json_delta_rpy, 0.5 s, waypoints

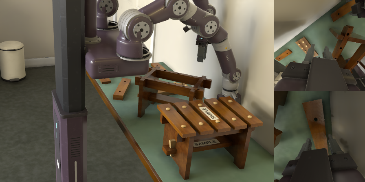R 525 -174 35, 7 0 -100, 100 0 7, 59. L 493 55 244, 0 0 -100, -69 -72 0, 34. Base. Camera -400 -1426 842, 33 85 -42, 94 -34 5

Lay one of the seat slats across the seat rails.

{"right": {"position": {"x": 1.9, "y": -0.7, "z": -18.0}, "rotation": {"roll": 0.0, "pitch": -0.2, "yaw": 0.0}}, "left": {"position": {"x": 0.5, "y": -0.3, "z": -0.2}, "rotation": {"roll": 0.0, "pitch": 0.4, "yaw": 0.0}}}
